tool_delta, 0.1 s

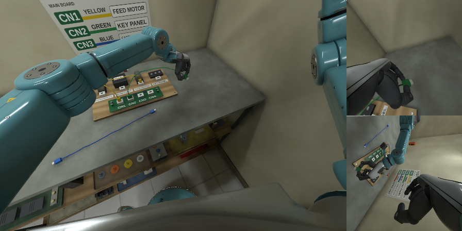R 133 78 503, -11 71 70, -99 0 -15, 16, tips 17 25 107, 17 68 108, 7 44 74. L 54 355 458, 23 96 -13, -53 1 -85, 7, tips 18 -31 107, 18 -61 108, 7 -44 63. Base. Camera 1250, 0 83 56, 100 0 0

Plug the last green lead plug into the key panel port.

R500500500500500500499t500500500i500500500m500500499 L491500483497486513493t500493497i502508496m500500500 B500500500
